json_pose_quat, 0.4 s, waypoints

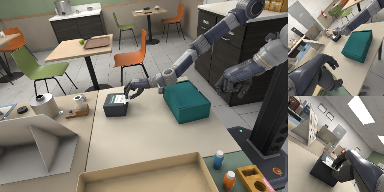R 780 -83 865, 61 -14 -78, 76 -17 62, 4, tips 15 39 123, 24 56 125, 6 58 126, -9 40 61, -21 39 56. L 422 222 1001, 0 0 -100, -87 50 0, 38, tips 15 -20 124, 24 -74 125, 6 -74 125, -10 -40 66, -21 -39 60. Base. Camera 779 657 1363, -9 -82 -57, -98 18 -11
{"right": {"position": [0.780, -0.083, 0.865], "rotation": [0.257, 0.738, 0.590, 0.205], "gripper": 0.004, "thumb": [0.015, 0.039, 0.123], "index": [0.024, 0.056, 0.125], "middle": [0.006, 0.058, 0.126], "ring": [-0.009, 0.040, 0.061], "little": [-0.021, 0.039, 0.056]}, "left": {"position": [0.422, 0.222, 1.001], "rotation": [0.000, 0.499, -0.866, 0.002], "gripper": 0.038, "thumb": [0.015, -0.020, 0.124], "index": [0.024, -0.074, 0.125], "middle": [0.006, -0.074, 0.125], "ring": [-0.010, -0.040, 0.066], "little": [-0.021, -0.039, 0.060]}, "base": [0.000, 0.000, 0.000]}

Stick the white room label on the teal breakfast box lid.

{"right": {"position": [0.780, -0.084, 0.862], "rotation": [0.255, 0.739, 0.590, 0.202], "gripper": 0.000, "thumb": [0.016, 0.049, 0.120], "index": [0.022, 0.048, 0.122], "middle": [0.005, 0.049, 0.122], "ring": [-0.010, 0.041, 0.058], "little": [-0.021, 0.041, 0.053]}, "left": {"rotation": [0.001, 0.499, -0.866, 0.001], "gripper": 0.039, "thumb": [0.015, -0.020, 0.125], "middle": [0.007, -0.074, 0.125], "ring": [-0.010, -0.040, 0.067]}}
